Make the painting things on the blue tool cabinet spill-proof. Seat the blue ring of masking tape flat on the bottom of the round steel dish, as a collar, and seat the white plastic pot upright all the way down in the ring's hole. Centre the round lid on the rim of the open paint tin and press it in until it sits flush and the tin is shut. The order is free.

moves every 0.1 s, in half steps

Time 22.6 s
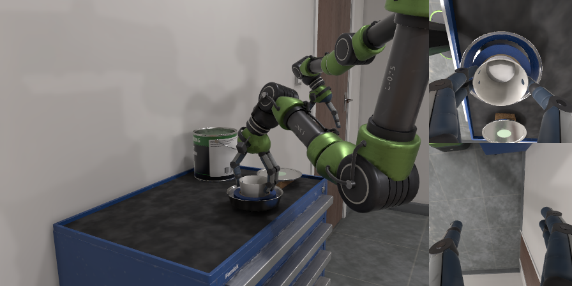C513 R611569638500600500416500554126t500425646i512574647m488574647e619497566 L529584495501600500419501558070t500545645i512459647m488458647e572556408

R476506490499474501500 Lt500502500i500498500m500498500
R466510489497466500500 Lt500502500i500497500m500497500
R459514485497458500500 Lt500503500i500496500m500496500
R456516482496454501500 Lt500508500i500491500m500492500
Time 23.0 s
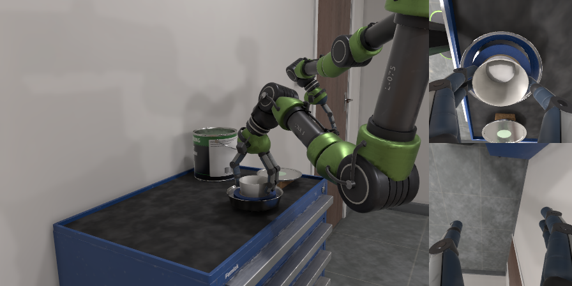C513 R606571638500600498407501537126t500425646i512574647m488574647e615499564 L529584495501600500419501558076t500548645i512455647m488454647e572556408

R455518475496450501500 Lt500512500i500486500m500487500
R455516469497450500500 L501496499
R453516459499450501500 L503488497
R454512452500450500500 L501476496i500497499
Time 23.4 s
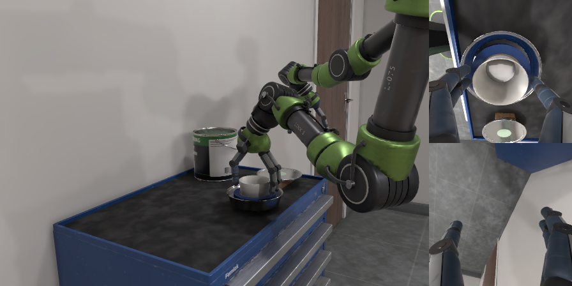C513 R599574634500600496401501513126t500425646i512574647m488574647e612509558 L529584495501600500419500558098t500559645i512443647m488443647e572556408

R454510444500450503500 L501460493
R456508437501450501500 L501446484
R457506430500450503500 L503430463
R456504425499450501500 L504420436
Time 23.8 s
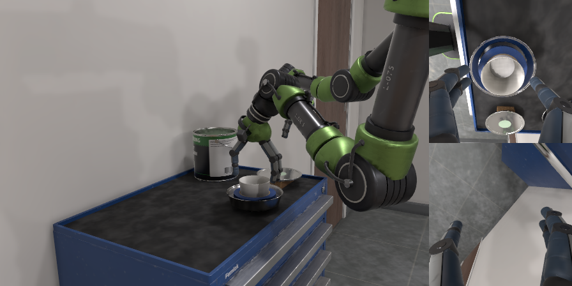C513 R591576625500600496401500485126t500425646i512574647m488574647e610524546 L529576494501600500419500558100t500559645i512442647m488442647e571556409

R457502421499450501500 L507416414499500501500
R458502417501450501500 L506420402
R458502414500450503500 L506430405
R458502411500450503500 L507440417
